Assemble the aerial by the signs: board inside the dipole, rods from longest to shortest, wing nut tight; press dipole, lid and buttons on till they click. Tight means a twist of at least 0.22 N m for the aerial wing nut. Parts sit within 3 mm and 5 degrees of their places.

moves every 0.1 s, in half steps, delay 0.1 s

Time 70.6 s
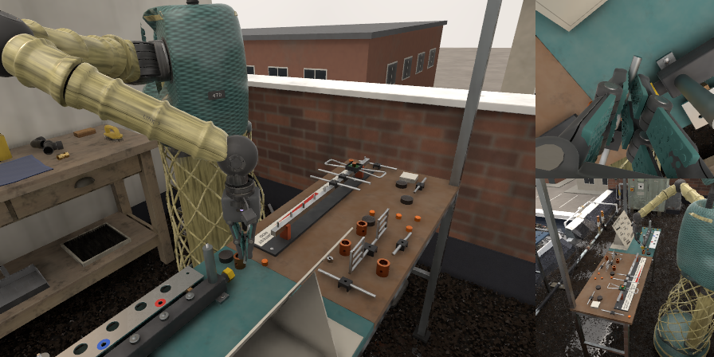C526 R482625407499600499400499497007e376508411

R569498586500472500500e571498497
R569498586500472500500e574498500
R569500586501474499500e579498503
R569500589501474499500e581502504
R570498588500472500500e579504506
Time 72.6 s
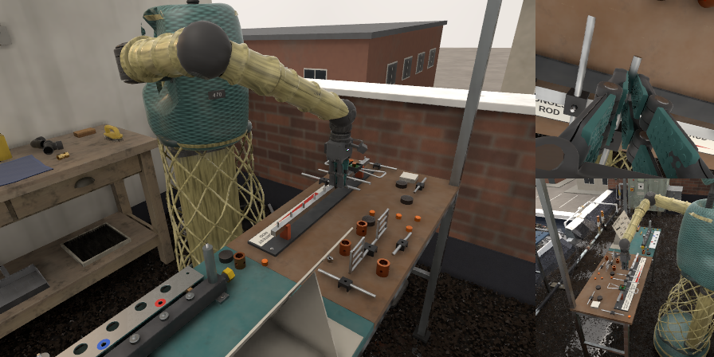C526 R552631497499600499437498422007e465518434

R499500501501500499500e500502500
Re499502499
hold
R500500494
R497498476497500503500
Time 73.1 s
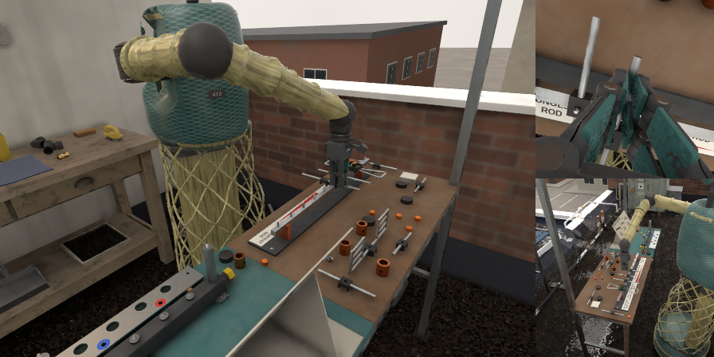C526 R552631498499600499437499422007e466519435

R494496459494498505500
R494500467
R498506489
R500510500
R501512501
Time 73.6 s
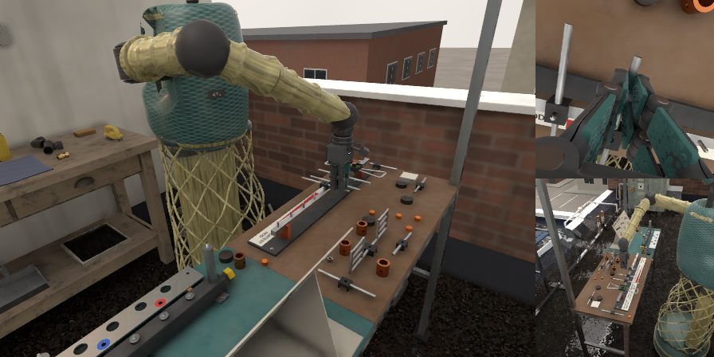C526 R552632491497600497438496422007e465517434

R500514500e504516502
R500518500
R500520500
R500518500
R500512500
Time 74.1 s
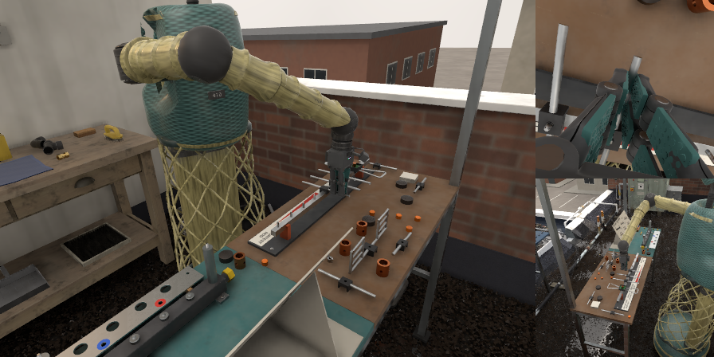C526 R552636492497600497437496422007e465520434

hold
hold
R500502500500500500510
R500502500500500500508
hold
hold
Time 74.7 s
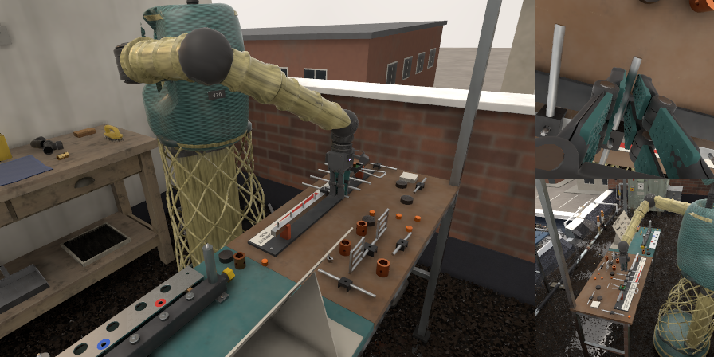C526 R552638491497600497437496422015e466521435

R499486501
R500466503e497482500
R509454497500506500520e492476497
R520452487501518499500e492480497
R532460479502526496500e497486500
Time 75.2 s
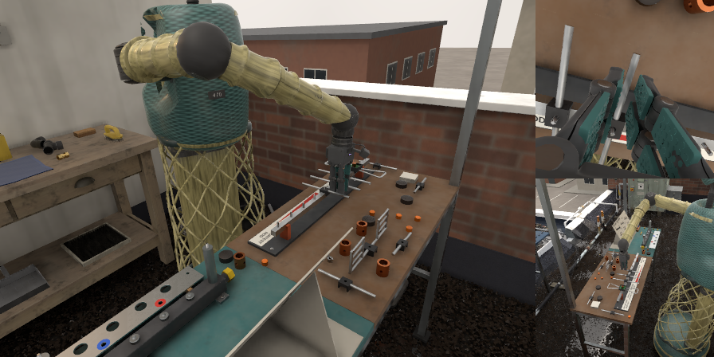C526 R552632492497600497436496423020e465518434

R541472473503530497500e501496501
R542486472503528497500e506506503
R542496472503526497500e511512506
R530502480501518499500e507508505
R513502491e506506503
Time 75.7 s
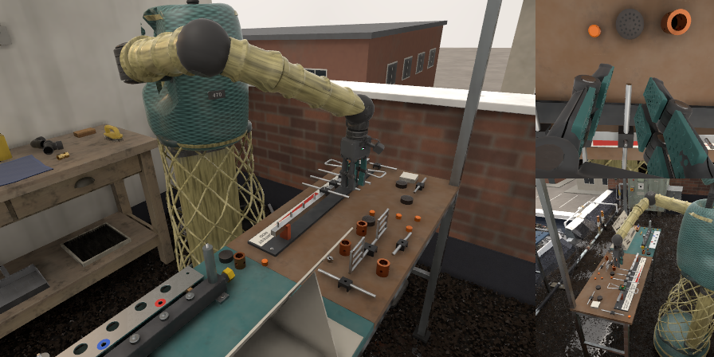C526 R563625485499600500419499442035e465517435

hold
hold
hold
hold
hold
R500500500
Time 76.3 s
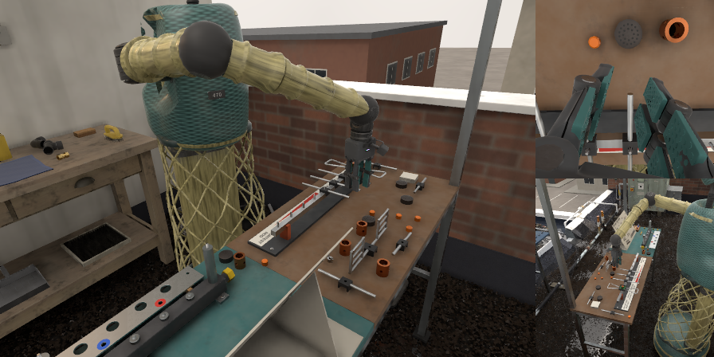C526 R565625483499600500417499445035e466518435

hold
hold
B500500503
R500500500 B500500512
B500500525
R503502503 B500500538
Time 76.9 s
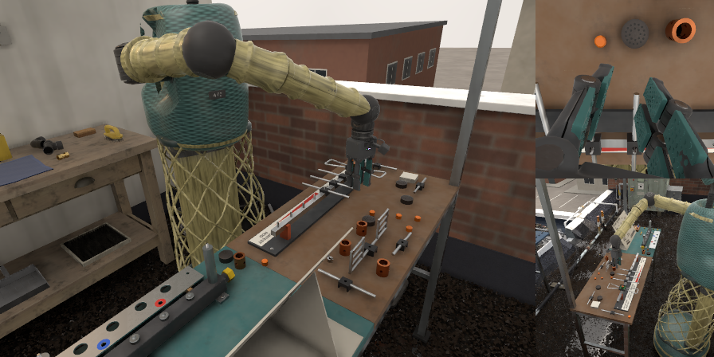C526 R567625486499600500418500442035e468518436

B500500550
R503500503 B500500560
B500500567
B500500571
R500500503 B500500573
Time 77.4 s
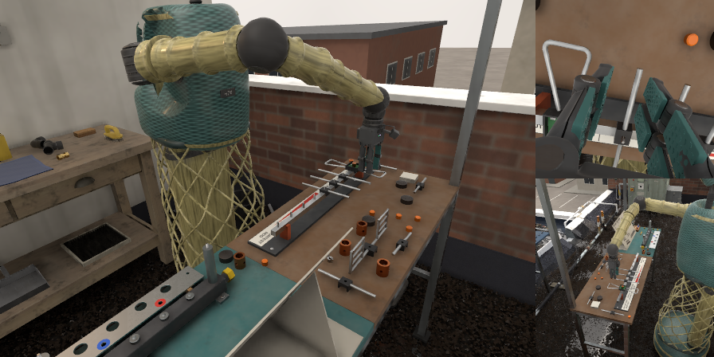C526 R584626519499600500433500426035e496518446

B500500573
B500500572
B500500566
B500500558
B500500548
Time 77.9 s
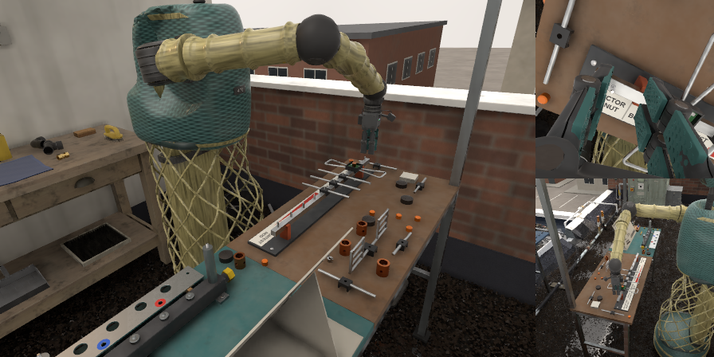C526 R594626562499600500454499411035e529518469

R500498497 B500500536
B500500524
R500500497 B500500510
R499500496
hold
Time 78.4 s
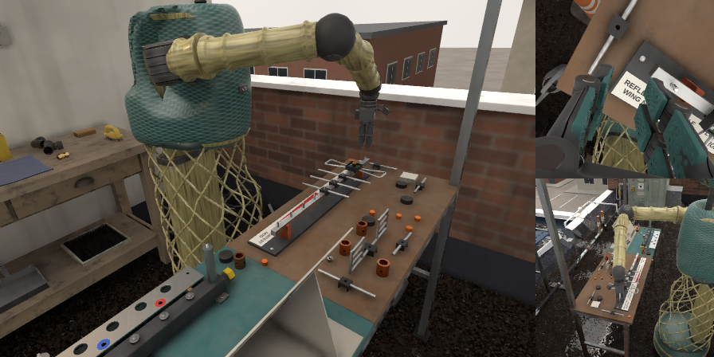C526 R595626578499600499463499407035e542518482

hold
hold
R513502502500506500500
R528506501500512500500
R540524501500520500500
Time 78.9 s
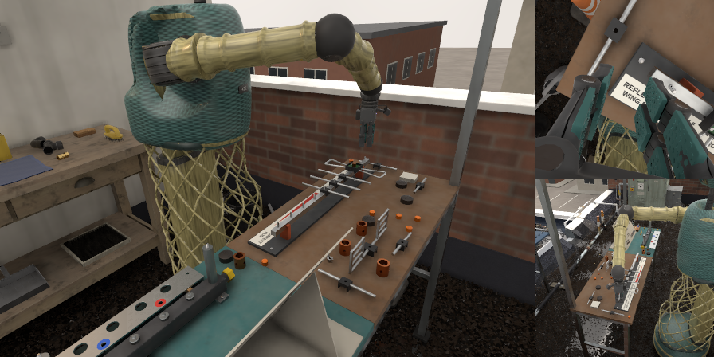C526 R597626577499600500461499408035e542518482

R544542503500526500500e510540523
R542552504500528497500
R540554501500526497500
R530546500500520497500
R520534501499514499500
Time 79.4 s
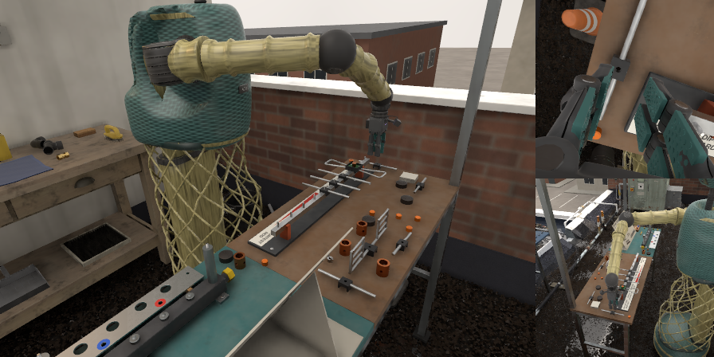C526 R608638578499600500440500420035e544527489

R508520500e501520504
R503506500501502499500
hold
hold
hold
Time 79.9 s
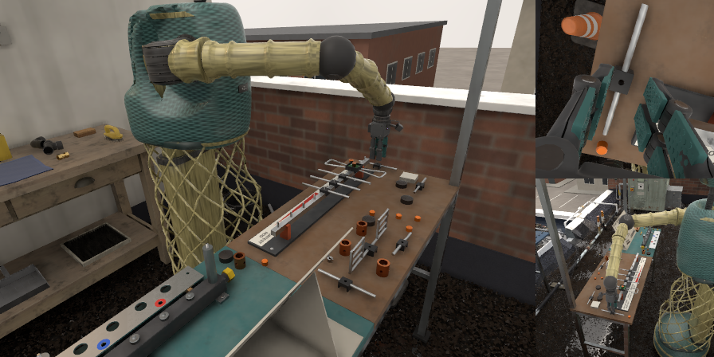C526 R610642578500600500437500423035e545532491

hold
hold
R500500503
hold
hold
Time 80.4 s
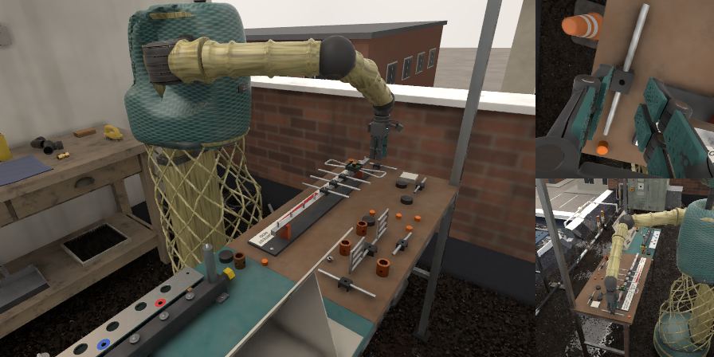C526 R610642579500600500437500423035e545532491

hold
R503522500
R506546500
R504546502499500501500
R501532501
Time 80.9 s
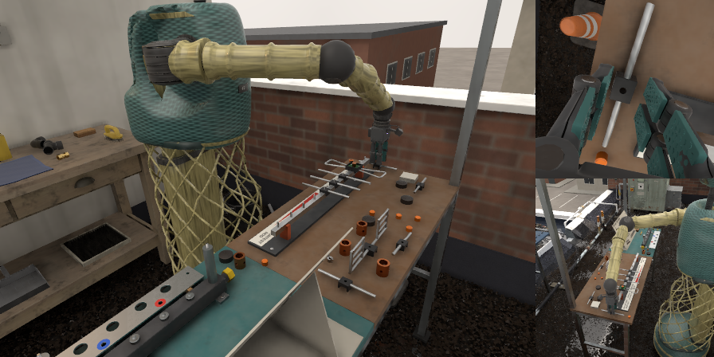C526 R611648579500600500437500423035e545535493

R499516501499500499500
Re499510496
R500498500
hold
hold
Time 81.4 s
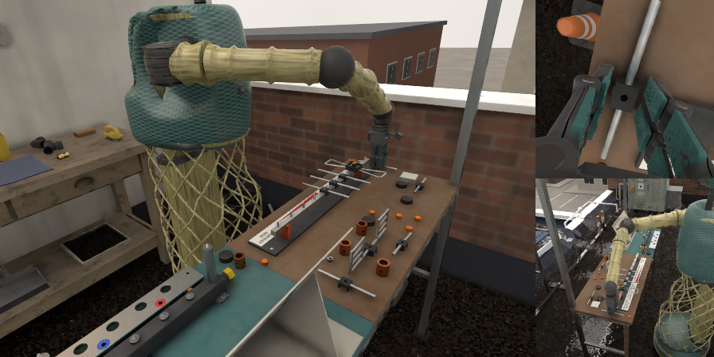C526 R611651579500600499437500423035e545538494

R500500500500500500479
hold
hold
hold
hold
